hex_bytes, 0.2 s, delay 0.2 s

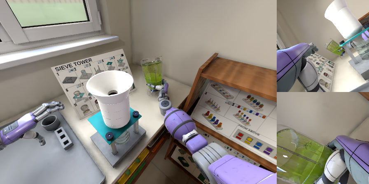R 111 409 612, -60 -2 80, 80 -3 60, 96, tips 17 -13 122, 21 106 124, 5 98 127, -12 95 121. L -335 387 259, 48 71 52, -47 71 -53, 96, tips 16 36 106, 21 -130 107, 4 -131 108, -13 -131 105. Base. Head -18 39. Camera 506, 0 63 77, 100 0 0

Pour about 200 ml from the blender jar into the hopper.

7DA7F379E7FF7D37FB1EC800800800800800800800800800800800800800800800800800800000800800800800800800800800800800800800800800800800800
